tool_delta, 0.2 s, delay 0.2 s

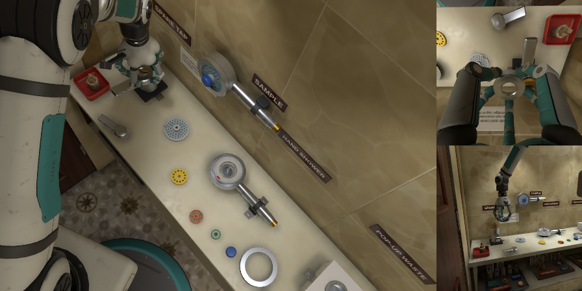R -128 886 593, 0 100 0, 23 0 97, 53, tips 0 -34 146, 33 -11 146, 20 28 146, -20 28 146, -33 -11 147. Camera 1073, 9 92 39, 100 -10 0

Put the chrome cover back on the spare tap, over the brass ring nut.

R517567499499500500485t500515494i479508490m486482490r514481490l522507490
